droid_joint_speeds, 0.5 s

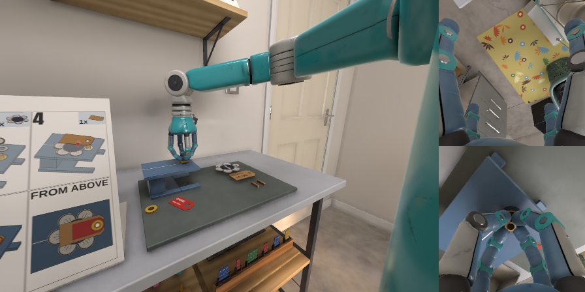R joints 83 59 -81 79 97 -82 -129, 547 -321 919, 0 0 -100, -96 26 0, 8, tips 0 -11 124, 9 0 122, 0 11 122, -13 0 122. L joints 92 80 -51 122 -60 106 -21, 335 278 1126, 0 -1 -100, 0 -100 1, 126, tips 0 73 123, 73 0 123, 0 -73 123, -73 0 123. Torso joints 412. Base. Head -46 13. Camera 143 -67 1061, 68 -70 -22, -71 -70 0

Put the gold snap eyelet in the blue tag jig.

[-0.04, -0.02, -0.01, -0.02, -0.02, 0.03, -0.01, 1.00, 0.000, 0.000, 0.000, 0.000, 0.000, 0.000, -0.002, 0.001, 0.000, 0.000, 0.000, 0.000, 0.00, 0.00, 0.00, 0.00, 0.00, 0.00, 0.00, 0.00, 0.000, 0.000, 0.000, 0.000, 0.000, 0.000, 0.000, 0.000, 0.000, 0.000, 0.000, 0.000, 0.000, 0.000, 0.000, 0.000, 0.00, 0.00]
